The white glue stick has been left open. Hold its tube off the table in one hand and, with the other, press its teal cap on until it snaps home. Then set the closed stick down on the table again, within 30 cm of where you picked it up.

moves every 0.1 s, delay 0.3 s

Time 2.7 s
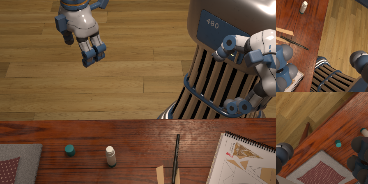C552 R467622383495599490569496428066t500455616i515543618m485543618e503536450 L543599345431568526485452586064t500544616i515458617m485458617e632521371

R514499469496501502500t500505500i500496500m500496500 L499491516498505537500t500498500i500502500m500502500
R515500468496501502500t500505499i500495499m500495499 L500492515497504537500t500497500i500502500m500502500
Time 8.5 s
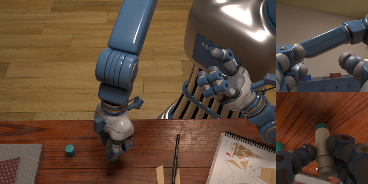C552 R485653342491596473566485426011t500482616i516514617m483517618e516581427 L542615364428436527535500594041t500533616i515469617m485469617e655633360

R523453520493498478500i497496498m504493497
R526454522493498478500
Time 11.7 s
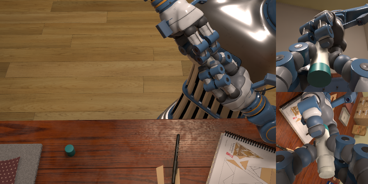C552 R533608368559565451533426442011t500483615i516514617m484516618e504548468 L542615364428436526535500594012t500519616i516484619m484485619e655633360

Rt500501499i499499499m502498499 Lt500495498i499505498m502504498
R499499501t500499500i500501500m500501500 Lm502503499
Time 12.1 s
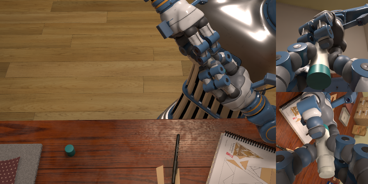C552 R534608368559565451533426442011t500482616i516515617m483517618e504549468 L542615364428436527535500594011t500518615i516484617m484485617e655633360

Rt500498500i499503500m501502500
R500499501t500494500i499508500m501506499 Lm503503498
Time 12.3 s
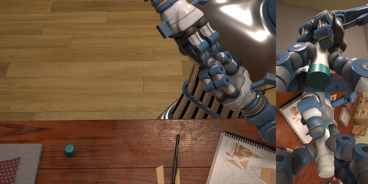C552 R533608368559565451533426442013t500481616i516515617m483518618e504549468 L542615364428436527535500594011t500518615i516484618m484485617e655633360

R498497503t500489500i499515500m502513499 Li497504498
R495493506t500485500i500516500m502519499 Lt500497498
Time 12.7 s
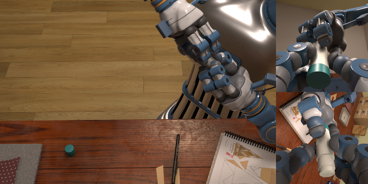C552 R533608368559565451533426441024t500476616i515521617m484523617e504548468 L542615364428436527535500594011t500518616i516484618m484485617e655633360

R475482516
R468489513m500499500
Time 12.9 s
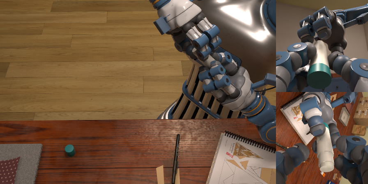C552 R531605370559565451533426441041t500468616i515530617m485533617e504547471 L542615364428436526535500594011t500518616i516484618m484485617e655633360

R465504505m500499500
R464518497501501500500
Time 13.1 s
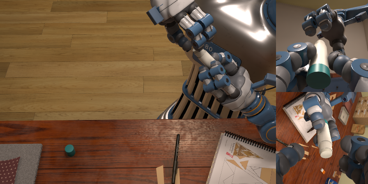C552 R525601374558565451533426442046t500465616i516533617m485535617e504546474 L542615364428436527535500594011t500518615i516484618m484485618e655633360

R465525493503504500500
R467527492506508499500
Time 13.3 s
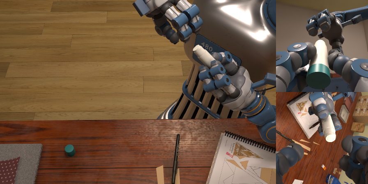C552 R518601375559565451533426442047t500465616i516533617m485534617e502548475 L542615364428436527535500594011t500518615i516484618m484485618e655633360

R469528491512517497500
R469529490517525496500
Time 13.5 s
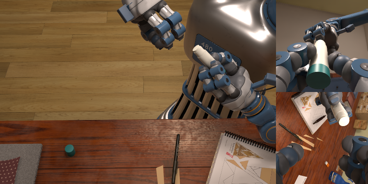C552 R510607373557566451532427439047t500465616i516534617m485534617e499552472 L541615364428436526535500594011t500518615i516484618m484485618e655633360

R470529490520532495500
R471529490520538495500
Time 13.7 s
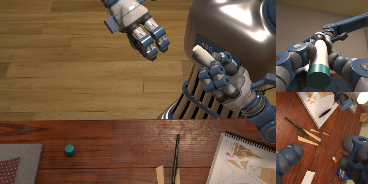C552 R503613371553569450522432430047t500465616i516534617m485534617e498555469 L542615364428436526535500594011t500518615i516484618m484485618e655633360

R471530489519541494500
R471530489517542494500
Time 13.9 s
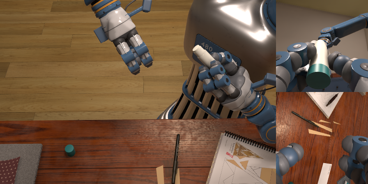C552 R496620369544574450502443418047t500465616i516534617m485534617e499555465 L542615364428436526535500594011t500518615i516484618m484485618e655633360

R472531489514543495500
R472531488512544495500
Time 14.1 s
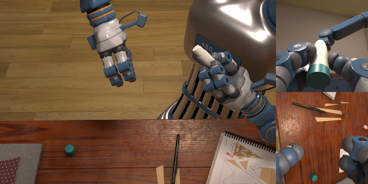C552 R490626366532580450474456414047t500465616i516534617m485534617e502555460 L542615364428436526535500594011t500518615i516484618m484485618e655633360

R473531488509545495500
R473531488506545496500
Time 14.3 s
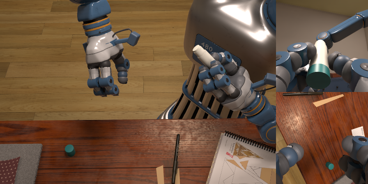C552 R484633364520585451446467422047t500465616i516534617m485534617e505556454 L541615364428436526535500594011t500518615i516484618m484485618e655633360

R473532488503545496500
R474533488501545497500
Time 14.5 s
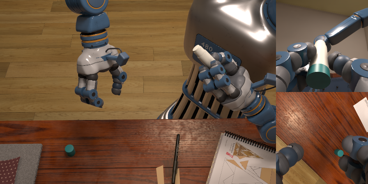C552 R478640361507588453422475443047t500465616i516534617m485534617e508558447 L542615364428436526535500594011t500518615i516484618m484485618e655633360

R475533488499541498500
R476533488497535499500
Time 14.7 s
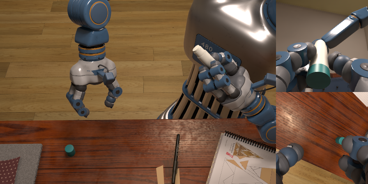C552 R472647358494589455407480471047t500465616i516534617m485534617e512562440 L542615364428436526535500594011t500518615i516484618m484485618e655633360

R479531489497525500500
R483528490498516500500
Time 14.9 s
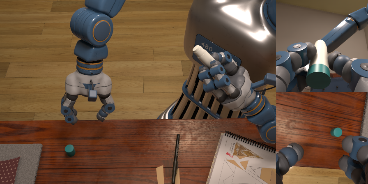C552 R466654356483589459402482501047t500465616i516534617m485534617e516568432 L542615364428436526535500594011t500518615i516484618m484485618e655633360

R489520493
R495513496
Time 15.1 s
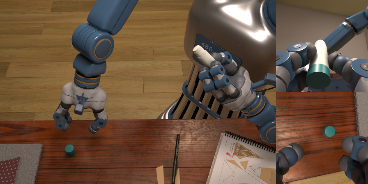C552 R461661353475589461404482521047t500465616i516534617m485534617e518576427 L542615364428436526535500594011t500518615i516484618m484485618e655633360

R498505499
R500501500
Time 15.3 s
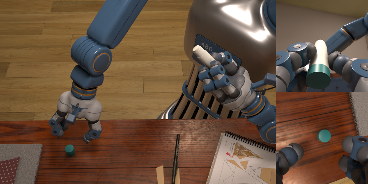C552 R459666351473588462405483527047t500465616i516534617m485534617e518583425 L542615364428436526535500594011t500518615i516484618m484485618e655633360

hold
R500500500500501500500
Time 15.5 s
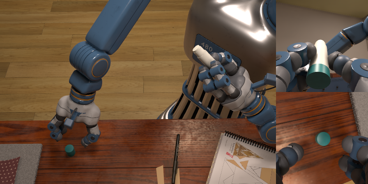C552 R458667351473588462405483527047t500465616i516534617m485534617e518585424 L542615364428436526535500594011t500518615i516484618m484485618e655633360

hold
hold
R500504499t500503500i500498500m500498500
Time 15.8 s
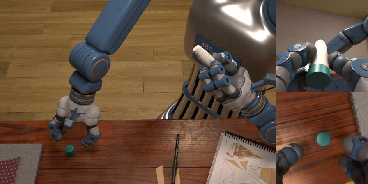C552 R458667351472588462406482528047t500465616i516534617m485534617e518585424 L542615364428436526535500594011t500518615i516484618m484485618e655633360

R499508497t500505500i500496500m500496500
R498514495t500505500m500496500
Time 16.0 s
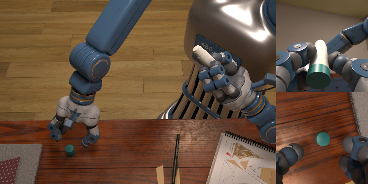C552 R458668351472588462406482528047t500465616i516534617m485534617e518585424 L542615364428436526535500594011t500518615i516484618m484485618e655633360

R496517493t500505500i500496500m500496500
R496516494t500505500i500496500m500496500
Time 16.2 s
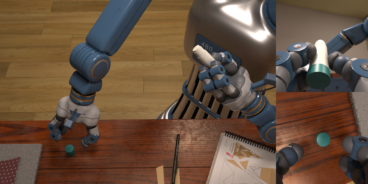C552 R458669350472588462406482528045t500466616i516533617m485533617e518587424 L542615364428436527535500594011t500518615i516484618m484485618e655633360

R496512495t500505500i500496500m500496500
R497507497t500505500i500496500m500496500
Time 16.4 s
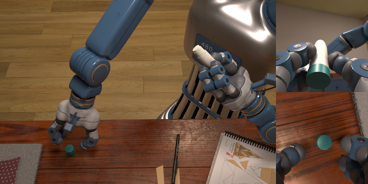C552 R458672349472588462406482528040t500469616i516531617m485531617e517592423 L542615364428436526535500594011t500518615i516484618m484485618e655633360

R499504499t500505500i500496500m500496500
R500502499t500505500i500496500m500496500
